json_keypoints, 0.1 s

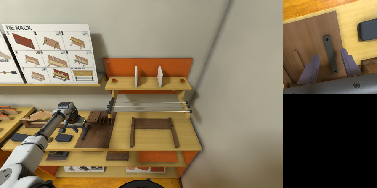R 677 408 68, 0 0 -100, 1 100 0, 45. Base. Head 0 39. Camera 255 0 731, 78 0 -63, 0 -100 0
{"arm": {"points": [676.0, 408.9, 187.7, 676.2, 376.2, 67.8, 676.9, 440.8, 67.5]}, "base": [0.0, 0.0, 0.000], "head": [0.000, 0.682]}

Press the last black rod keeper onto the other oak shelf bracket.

{"arm": {"points": [701.1, 407.3, 161.0, 701.4, 379.3, 41.1, 701.7, 434.3, 40.9]}}
